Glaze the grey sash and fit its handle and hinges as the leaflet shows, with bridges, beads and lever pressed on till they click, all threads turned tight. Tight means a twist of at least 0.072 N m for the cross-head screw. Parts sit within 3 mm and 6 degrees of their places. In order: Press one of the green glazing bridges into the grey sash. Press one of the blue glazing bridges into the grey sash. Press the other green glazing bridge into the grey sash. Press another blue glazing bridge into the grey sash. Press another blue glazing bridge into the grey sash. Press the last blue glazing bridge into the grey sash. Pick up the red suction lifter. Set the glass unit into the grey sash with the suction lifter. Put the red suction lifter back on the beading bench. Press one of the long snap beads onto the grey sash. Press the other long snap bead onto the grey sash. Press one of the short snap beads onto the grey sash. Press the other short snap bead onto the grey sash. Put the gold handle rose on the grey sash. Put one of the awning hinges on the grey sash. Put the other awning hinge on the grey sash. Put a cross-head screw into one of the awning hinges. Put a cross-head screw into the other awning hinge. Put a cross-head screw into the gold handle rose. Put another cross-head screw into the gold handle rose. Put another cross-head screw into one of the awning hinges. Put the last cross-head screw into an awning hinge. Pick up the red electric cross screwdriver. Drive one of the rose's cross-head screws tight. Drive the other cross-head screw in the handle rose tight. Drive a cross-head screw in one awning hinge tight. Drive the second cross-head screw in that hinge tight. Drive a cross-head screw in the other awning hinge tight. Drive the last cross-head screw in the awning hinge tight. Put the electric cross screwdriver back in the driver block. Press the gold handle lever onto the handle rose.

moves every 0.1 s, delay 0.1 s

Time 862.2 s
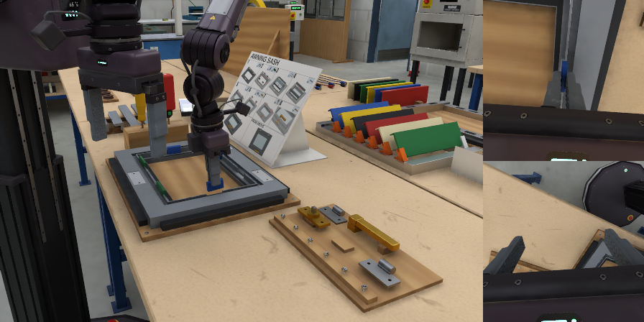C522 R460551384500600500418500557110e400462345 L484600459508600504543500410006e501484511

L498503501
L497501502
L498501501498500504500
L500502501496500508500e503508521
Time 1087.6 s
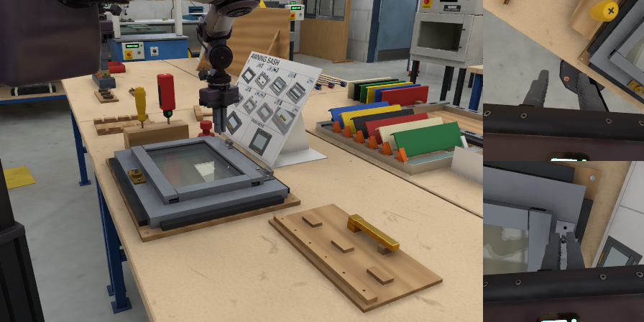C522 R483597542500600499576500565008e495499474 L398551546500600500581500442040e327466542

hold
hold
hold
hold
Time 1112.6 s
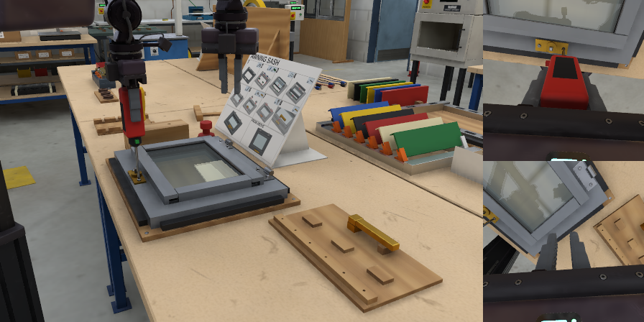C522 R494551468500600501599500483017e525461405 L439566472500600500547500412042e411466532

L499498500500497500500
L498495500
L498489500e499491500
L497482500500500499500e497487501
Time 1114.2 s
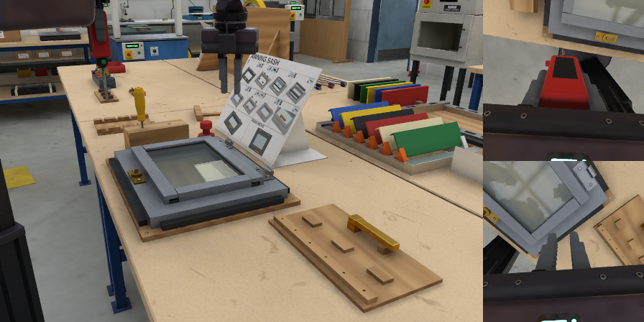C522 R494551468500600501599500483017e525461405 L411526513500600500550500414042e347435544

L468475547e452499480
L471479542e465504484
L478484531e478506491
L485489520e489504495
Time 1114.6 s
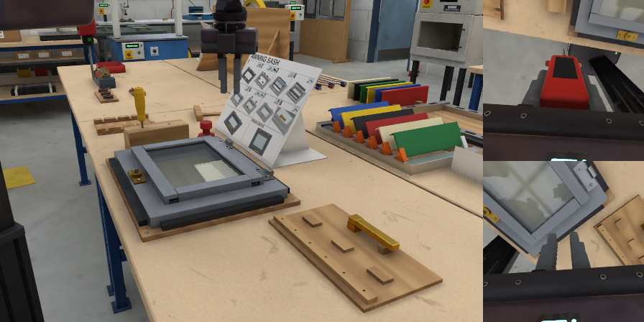C522 R493551469500600501599500483017e525461405 L397515533501600500550499414042e323435536

L493494510
L498497502
hold
hold
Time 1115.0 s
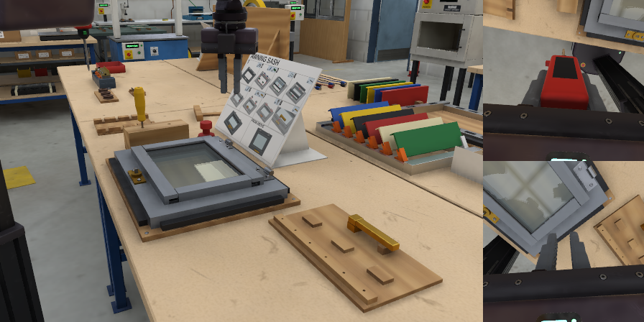C522 R493551469500600501599500483017e525461405 L393513539500600500550500414042e320437534

hold
hold
B500500497
B500500486
B500500472
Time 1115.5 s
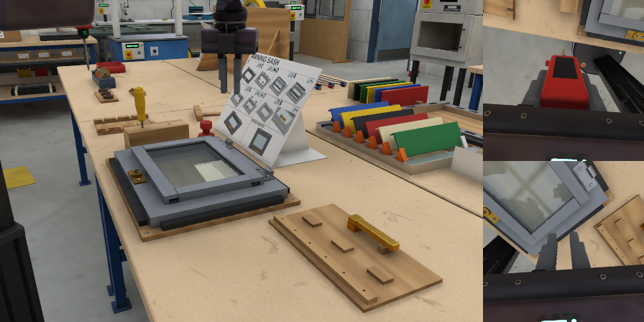C522 R493551468500600501598500483017e525461405 L393513539500600500550500413042e320436534

B501499458
B501499447
B501499438
B501499432
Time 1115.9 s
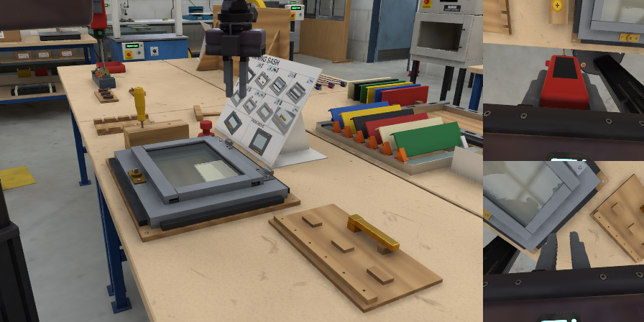C522 R497550456500600501596500471017e521461389 L407513539500600500539500408042e333437543

B501498429
B501498430
B501499434
B500499441
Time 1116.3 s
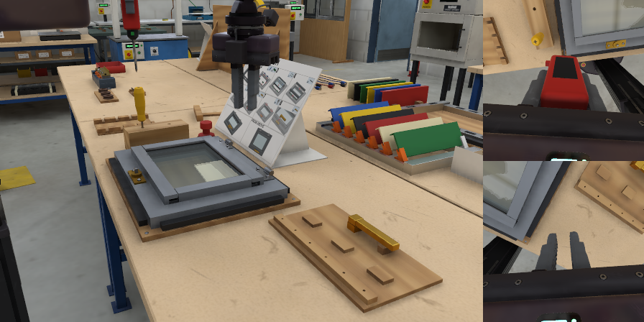C522 R501551433500600501587500451017e509461363 L430513533500600500519500402042e359436553

B500499450
B501499461
B501500475
B500500489
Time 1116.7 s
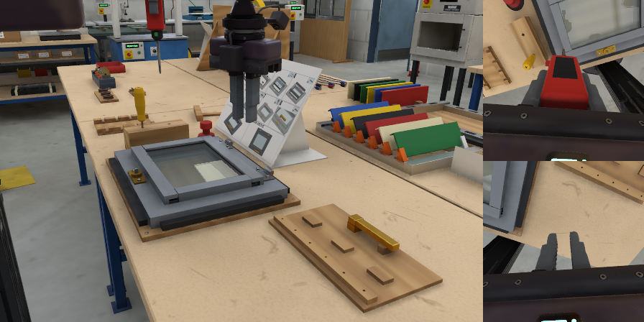C522 R500551416500600501578500438017e497461345 L446513526500600500503500400042e379436557

hold
hold
hold
hold
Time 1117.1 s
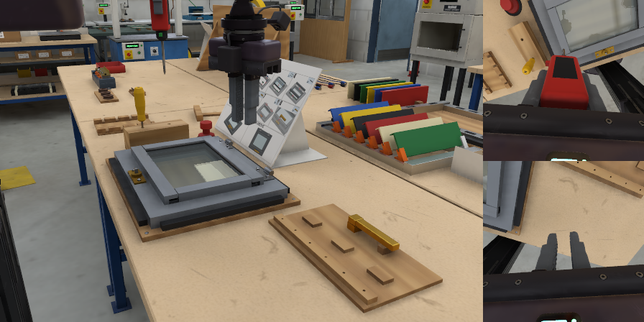C522 R500551414500600501577500436017e496461343 L448513525500600500501500400042e382437557

hold
L508503493
L517508486
L528514478
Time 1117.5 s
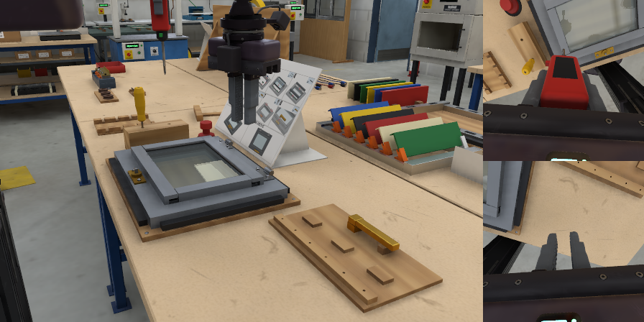C522 R500551414500600501577500436017e496461344 L449514524500600500501500400042e384436557

L537518472
L540521469
L541522468e558495479
L541523468e557500475
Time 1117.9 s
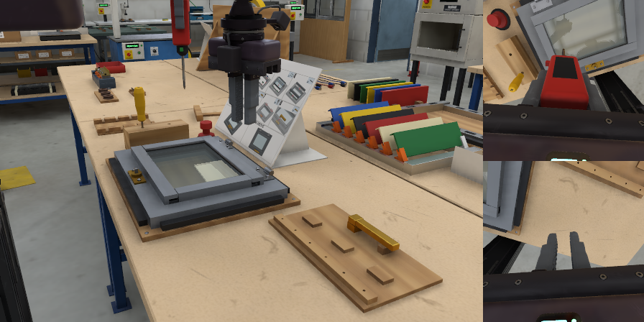C522 R500551414500600501577500436017e496461344 L465522513499600500501500400042e405431552

L540524469e554507474
L540526469e552513473
L540527470e549517470
L539528471e545520468
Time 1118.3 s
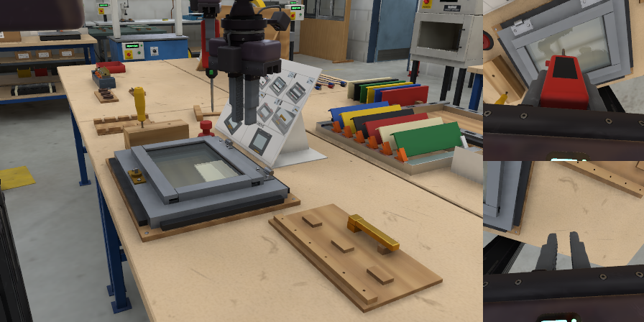C522 R500551414500600501577500436017e496461343 L484534499499600500501500400042e430433541

L539529472e541523466
L538530472e538525463
L537530473e534527461
L533526476
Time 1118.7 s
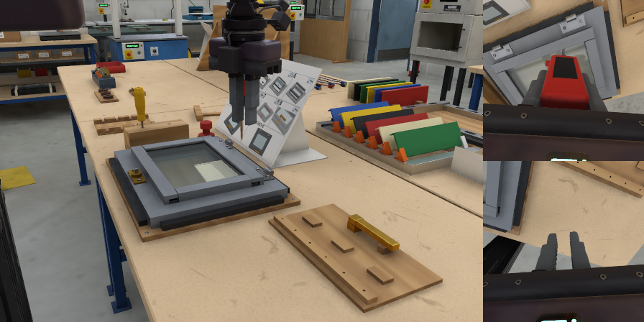C522 R500551414500600501577500436017e496461343 L502548486499600500501500400042e448443526

L527522480
L517518488
L508513496
L502506501
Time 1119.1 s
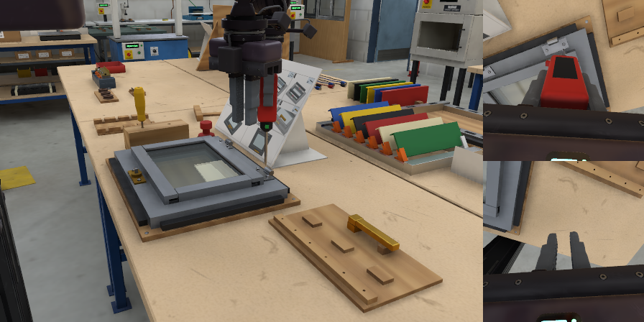C522 R501551414500600501577500436017e496461344 L514559477500600500501500400042e457453512

L499500502
hold
hold
L498502500
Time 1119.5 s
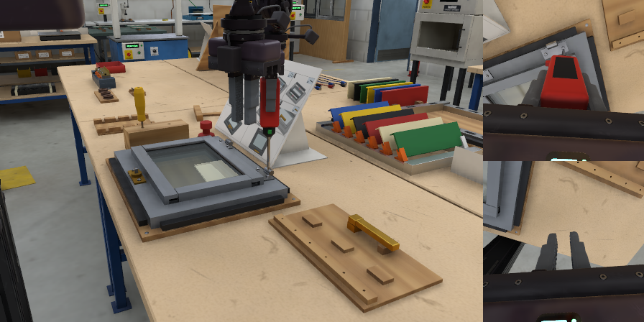C522 R500551414500600501577500436017e496461344 L515561477500600500501500400042e458455512

L497505501
L497505502
L498503502
L498503501
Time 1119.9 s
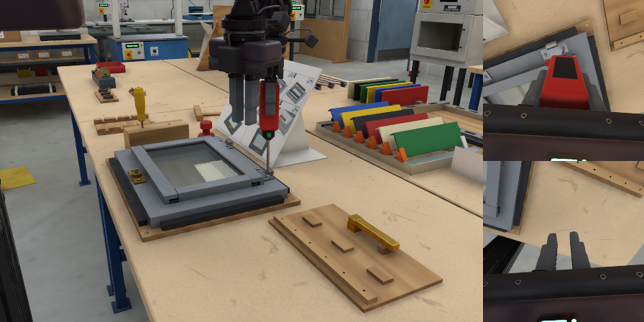C522 R500551414500600501577501436017e496461344 L515564477500600500501500400042e458456512

L498503500
L498503500
L499503501
L498505501
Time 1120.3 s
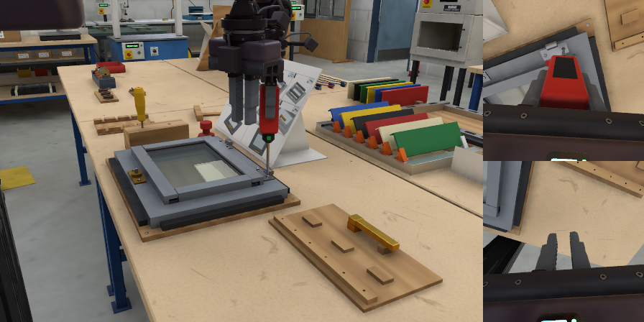C522 R500551414500600501577500436017e496461344 L515565477500600500501500400042e459457511

L498506501
hold
L499507501
hold
